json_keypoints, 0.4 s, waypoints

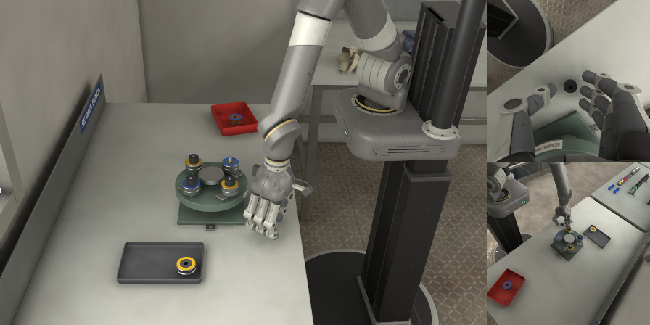R 382 253 36, 2 2 -100, 63 77 3, 44, tips 0 -35 176, 30 32 178, 0 32 178, -30 33 178. Camera 547 1301 949, -7 -82 -57, -100 7 2
{"arm": {"points": [379.3, 250.6, 156.2, 361.5, 228.7, 35.4, 401.7, 277.8, 37.2], "thumb": [0.0, -34.6, 175.6], "index": [30.3, 32.3, 177.8], "middle": [0.0, 32.2, 178.5], "ring": [-30.3, 32.8, 177.7]}}

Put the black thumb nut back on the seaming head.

{"arm": {"points": [378.8, 250.2, 142.3, 361.6, 228.5, 21.4, 401.5, 277.5, 23.4], "thumb": [0.0, -35.1, 175.7], "index": [30.3, 32.4, 177.7], "middle": [0.0, 32.1, 178.5], "ring": [-30.3, 31.8, 177.4]}}
